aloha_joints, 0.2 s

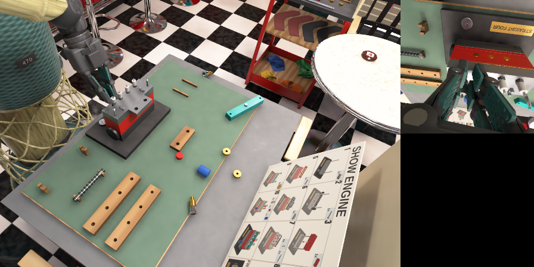R joints 140 19 62 136 96 61 -64, 499 42 167, 40 -2 -92, 11 99 3, 11. Torso joints 559. Base. Camera 970 -282 724, -27 54 -80, 82 56 10
[2.438, 0.327, 1.087, 2.369, 1.676, 1.060, -1.123, 0.10, 0.559, 0.000, 0.000, 0.000]

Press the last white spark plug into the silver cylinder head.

[2.419, 0.321, 1.076, 2.365, 1.675, 1.052, -1.127, 0.00, 0.558, 0.000, 0.000, 0.000]
